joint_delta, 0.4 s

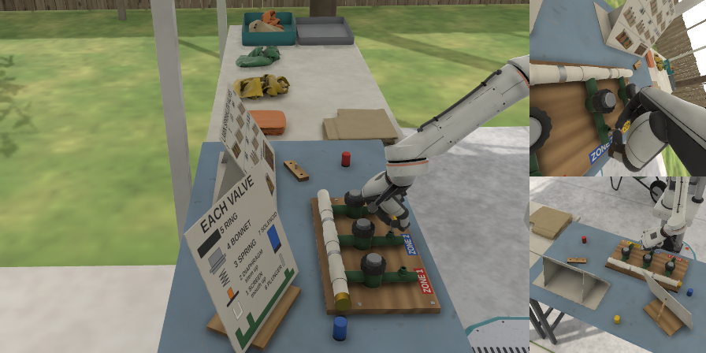R joints -16 29 94 -60 88 56, 585 37 926, -42 -8 -90, 49 -86 -15, 0, tips 25 53 154, 26 77 156, 9 63 89, -14 60 80, -31 59 72. Torso joints 503. Base. Camera 887 1140 1723, 2 -86 -51, -100 -2 -1

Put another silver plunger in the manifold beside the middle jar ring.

R497499508491493519501t501508496i501493496m500500501r500500500l501500500 B500500500
